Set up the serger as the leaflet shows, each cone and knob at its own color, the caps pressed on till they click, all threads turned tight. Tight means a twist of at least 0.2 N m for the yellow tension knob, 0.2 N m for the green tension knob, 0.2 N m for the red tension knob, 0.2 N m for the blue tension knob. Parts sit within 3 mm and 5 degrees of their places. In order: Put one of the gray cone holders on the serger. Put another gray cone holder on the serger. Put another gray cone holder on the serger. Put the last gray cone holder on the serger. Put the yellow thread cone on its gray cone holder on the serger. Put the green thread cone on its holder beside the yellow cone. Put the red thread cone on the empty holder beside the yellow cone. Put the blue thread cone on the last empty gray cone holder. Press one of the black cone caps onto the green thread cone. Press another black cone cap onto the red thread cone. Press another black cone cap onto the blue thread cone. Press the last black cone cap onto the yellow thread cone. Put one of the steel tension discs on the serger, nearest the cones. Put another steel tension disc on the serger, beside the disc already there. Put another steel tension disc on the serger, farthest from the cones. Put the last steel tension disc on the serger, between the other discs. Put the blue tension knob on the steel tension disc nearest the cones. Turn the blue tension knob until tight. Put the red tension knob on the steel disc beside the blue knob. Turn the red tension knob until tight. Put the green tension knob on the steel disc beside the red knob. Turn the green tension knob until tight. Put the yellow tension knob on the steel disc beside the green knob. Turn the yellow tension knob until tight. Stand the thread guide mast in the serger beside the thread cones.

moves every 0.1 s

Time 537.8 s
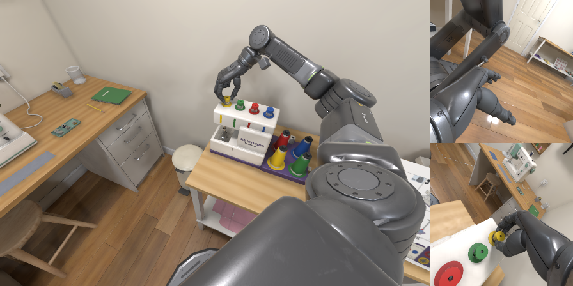C549 R512599393501600500400501499017t514532623i525564625m505564624r490540561l479540555e580566338 L444721164511547412401503489096t515512623i521394624m504394625r487393622l472396602e433632187 E463549

R499499499500554501500t507537481i496479492m499480491r500500497l500500498
R499499499500552500500t506534484i496480493m501483493r500501497l500500498
R499499499500550500500t506532485i495482493m501484493l500500498
R498499499501549500500t506529488i495483494m500485494r500501498l500501498
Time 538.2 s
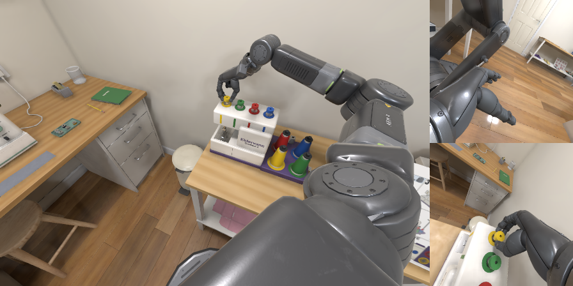C549 R512599392500600499422500563017t514531623i524564625m506564625r490541558l479540553e591561331 L444721164511547412401503489096t515512623i521394624m504394625r487393622l472396602e433632187 E463549

R498500499501550500500t505527489i496484494m500486494r500501498
R498500500500552500500t504525491i497485495m500487495
R498500500500554500500t504524491r500501499l500501499e480508514
R498500500500555499500m499488495r500501499
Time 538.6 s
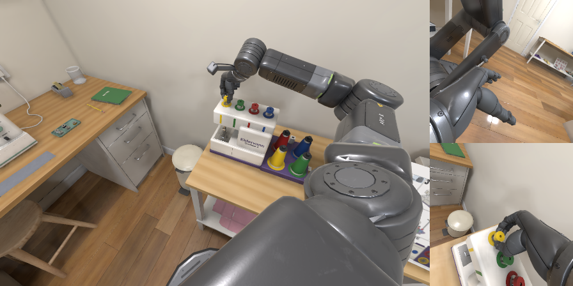C549 R512600392499600500481500598018t515531624i524564625m506564625r490542556l478541551e589563333 L444721164511547412401503489096t515512623i521394624m504394625r487393622l472396602e433632187 E463549

R498499500500556499500
R499499500500556499500t504527489i497484494m500487494r500501499
R499499500500540499500t504529488i497483494m500487494
R499499500500520499500t504530487m500486494
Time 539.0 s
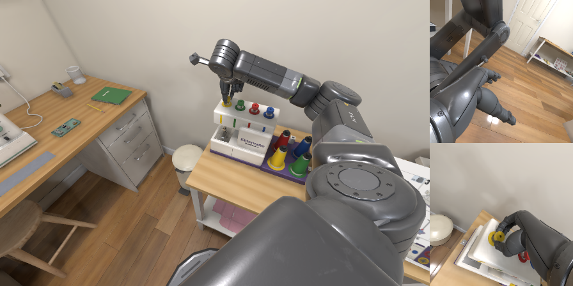C549 R512600392499600500542500591018t516531624i524564625m505563625r490543556l478542551e575568341 L444721164511547412401503489096t515512623i521394624m504394625r487393622l472396602e433632187 E463549

R499499500500505499500t504531487i498482494
hold
hold
R499499500500499500500t502519494i497489497m500492497
